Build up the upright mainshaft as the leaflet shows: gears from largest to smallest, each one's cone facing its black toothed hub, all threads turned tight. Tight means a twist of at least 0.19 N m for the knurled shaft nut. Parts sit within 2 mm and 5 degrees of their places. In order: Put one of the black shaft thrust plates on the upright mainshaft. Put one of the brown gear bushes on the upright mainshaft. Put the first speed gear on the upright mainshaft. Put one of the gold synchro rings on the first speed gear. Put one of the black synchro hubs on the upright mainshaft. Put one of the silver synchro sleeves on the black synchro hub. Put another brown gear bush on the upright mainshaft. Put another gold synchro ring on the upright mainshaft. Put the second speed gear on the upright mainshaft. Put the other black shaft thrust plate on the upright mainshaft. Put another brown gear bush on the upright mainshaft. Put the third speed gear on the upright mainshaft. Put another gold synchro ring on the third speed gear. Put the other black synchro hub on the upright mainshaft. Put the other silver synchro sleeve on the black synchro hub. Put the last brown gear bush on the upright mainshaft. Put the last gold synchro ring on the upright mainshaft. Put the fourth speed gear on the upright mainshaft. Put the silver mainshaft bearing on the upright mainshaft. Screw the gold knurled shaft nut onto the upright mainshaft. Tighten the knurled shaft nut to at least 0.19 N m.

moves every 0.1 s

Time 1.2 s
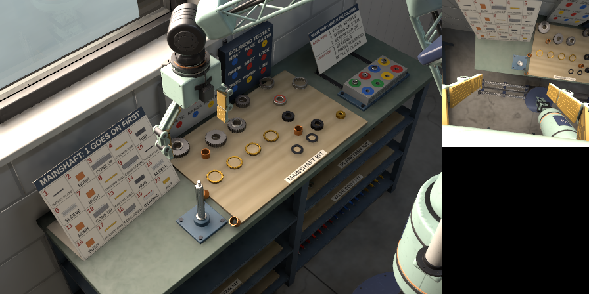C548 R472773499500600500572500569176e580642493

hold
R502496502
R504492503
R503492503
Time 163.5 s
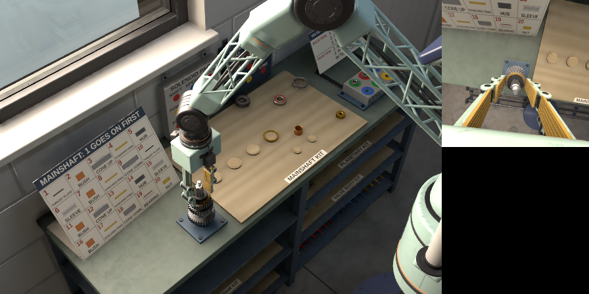C548 R470846512500600500570500572060e543669502

hold
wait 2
R500490500500500500516
R500478500
R500461501
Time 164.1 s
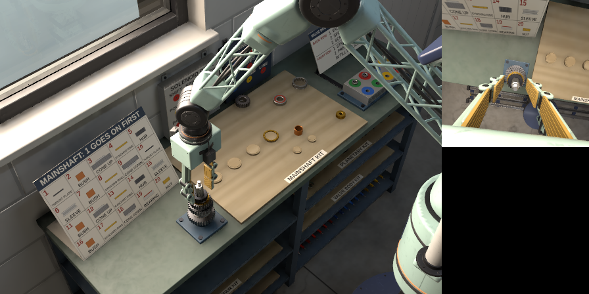C548 R470840512499600500570500572073e546667502

R502452503500499500500
R508453515500497499500
R517461529500495499500
R523480543499492499500
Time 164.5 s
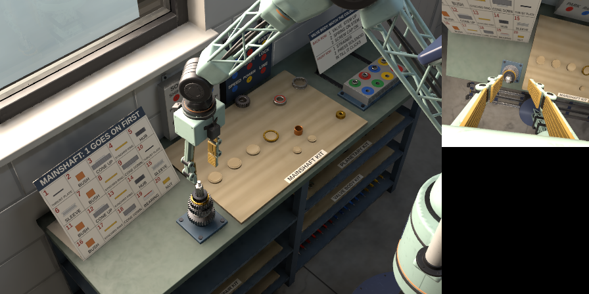C548 R474823519499600500566500575076e557657504

R528495549499489499500
R529506551500488499500
R529510551501488499500
R530511550501488499500
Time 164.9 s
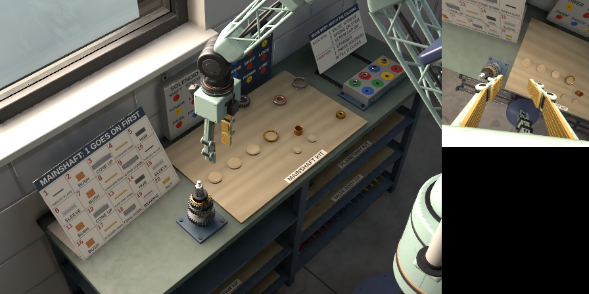C548 R486824540499600499552502585076e564654515

R528514551501488499500
R529515551502489499500
R528515551502489499500
R529515550502488499500
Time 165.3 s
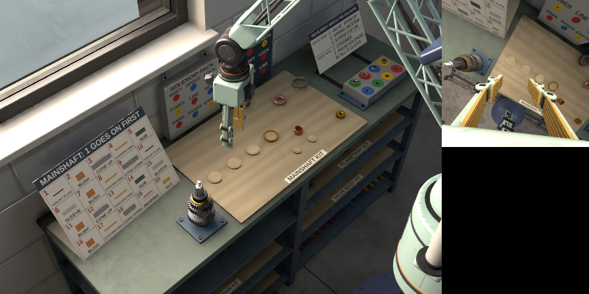C548 R497830561499600499537502593076e567656528

R529515550502488499500
R529515550502489499500
R528515551502489499500
R528516551502488499500
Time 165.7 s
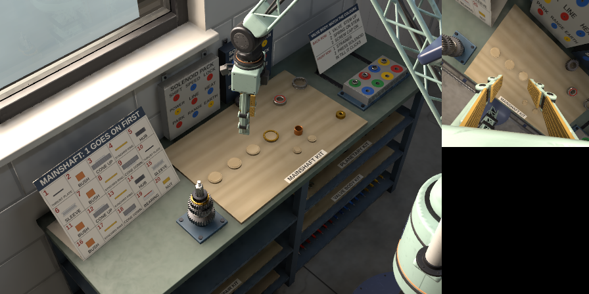C548 R509836581500600499521501598076e570658541

R529515550502488500500
R529515551502488500500
R529515551502489499500
R528515550502489499500
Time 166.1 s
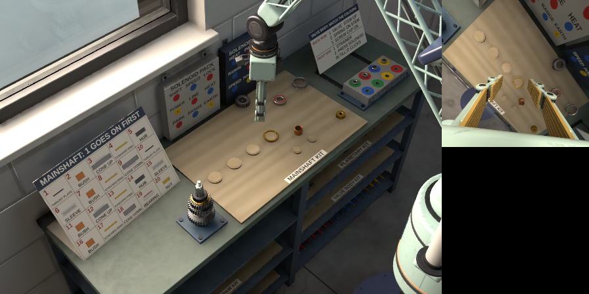C548 R520842602499600499505501600076e574662555

R528515550502488499500
R529515550502488499500
R528515551502488500500
R528515551502489500500
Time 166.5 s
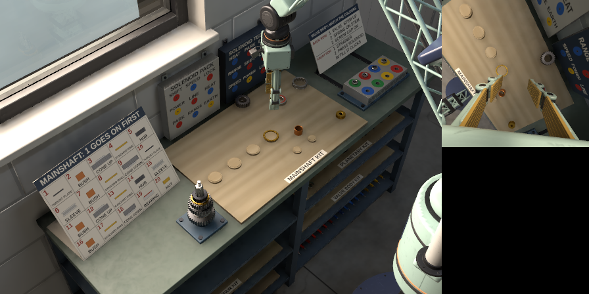C548 R532848622499600498487501599076e579668569

R528515551502489499500
R528515550502488499500
R528516550502488499500
R529515551502488500500
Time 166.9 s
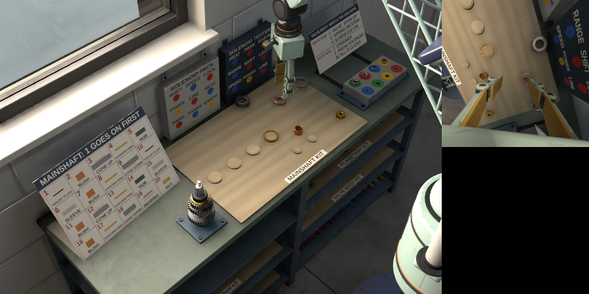C548 R543854643500600498471501596076e585675583

R528515551502488500500
R528515550502489500500
R528516550502489499500
R528517549502489499500
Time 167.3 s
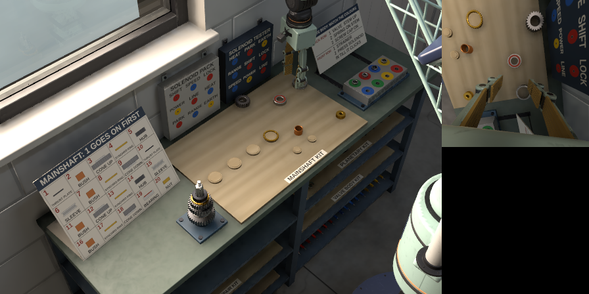C548 R554860663500600498456502590076e591684597

R525518545502489500500
R520519534502491500500
R513517524503494500500
R506514512503496499500
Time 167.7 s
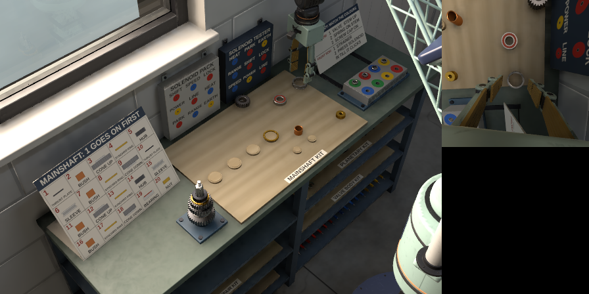C548 R561867676499600499446501584076e596692607

R502510505
R500506501
R500502500501500500500
hold
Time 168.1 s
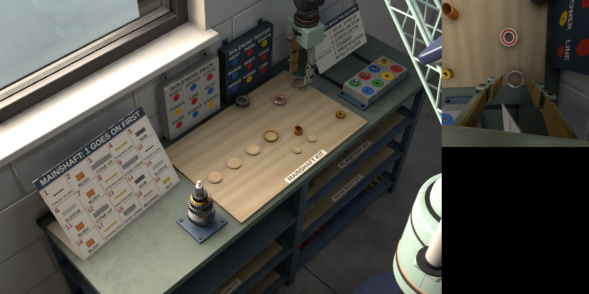C548 R562869676500600500444500583076e596694608

hold
hold
R499507499
R499514498
R500519498
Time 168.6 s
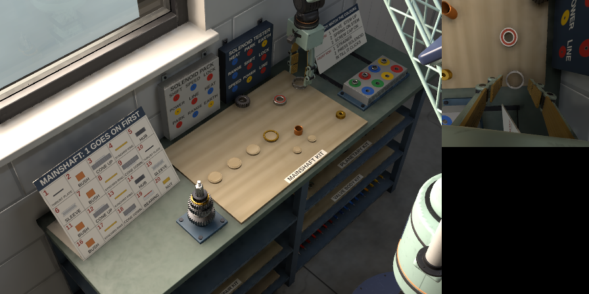C548 R561871676500600500445500583076e595696609

R500518499
R500514500
R500510500
R500504500
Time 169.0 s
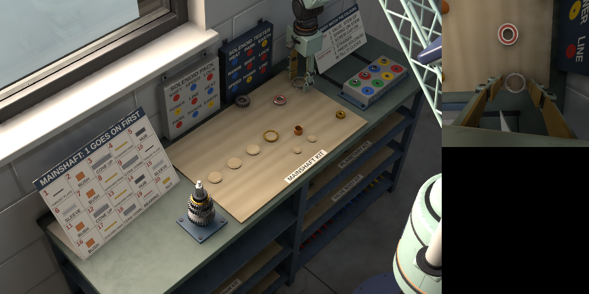C548 R562878676500600500445500583076e594700611

hold
R500500500
R501499500500500500476
hold
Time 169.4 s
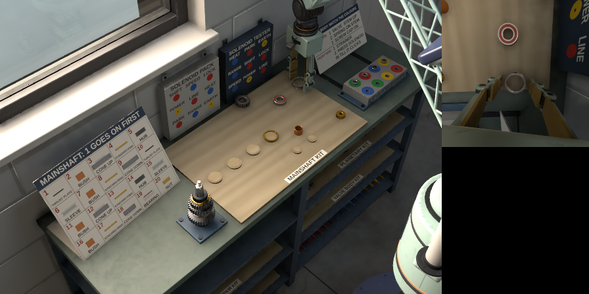C548 R562878676500600500445500583074e594700611

R500500500
hold
hold
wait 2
R500500500500500500490
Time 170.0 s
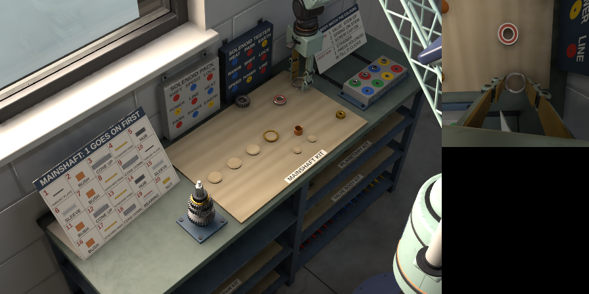C548 R562878676500600500445500583059e594700611

hold
hold
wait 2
R499490499
R498479496
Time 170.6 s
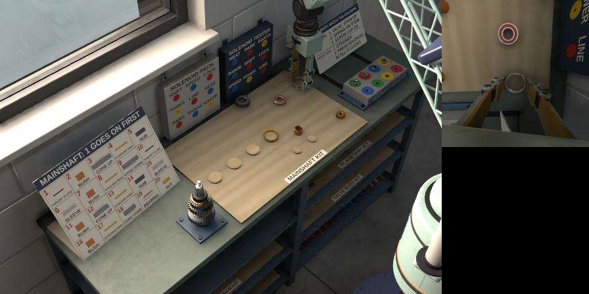C548 R562877676500600500445500583058e594699611

R491469485500503500500
R484469472500507500500
R476474459500510499500
R472480452499511499500
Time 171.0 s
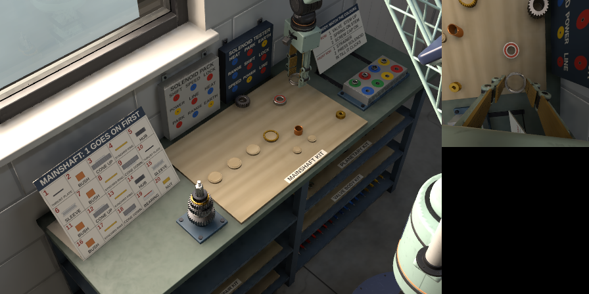C548 R556865666499600502452498588058e592687601

R471485449498512499500
R471485449498512500500
R471485450498512501500
R471486449498512500500
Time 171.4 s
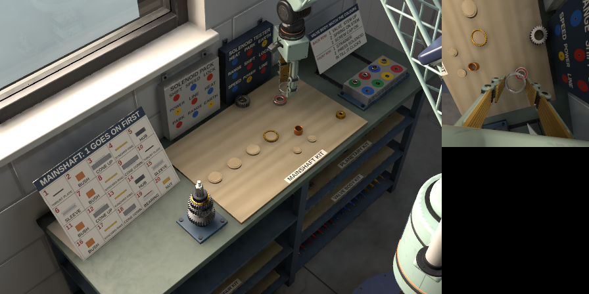C548 R544859645500600502468498595058e584678587

R471486450498512500500
R471486449498513500500
R471485450498513501500
R471486449498512501500
